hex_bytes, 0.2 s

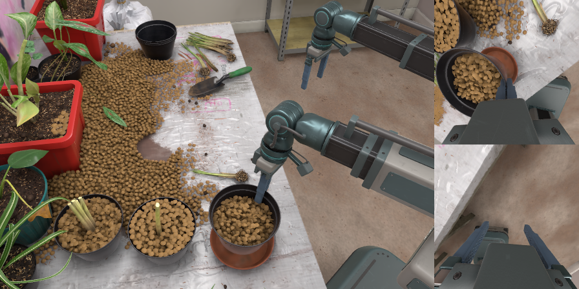R 329 765 984, 0 100 0, 73 0 69, 80. L 111 758 502, -15 97 -18, 58 23 78, 1. Camera 892, 0 74 67, 100 0 0

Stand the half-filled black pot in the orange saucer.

80080080080080080000080C8467EF800800800F7F
